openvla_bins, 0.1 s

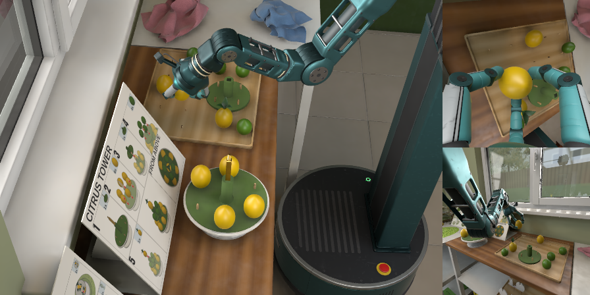R -106 -159 1723, -27 20 94, 77 -53 34, 45, tips 0 -30 152, 25 15 151, -29 17 152. Base. Camera 1320, 4 -68 -74

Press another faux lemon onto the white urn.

130 140 113 128 125 125 52 128 128 128 128 128 128 128 128 128 128 128 128
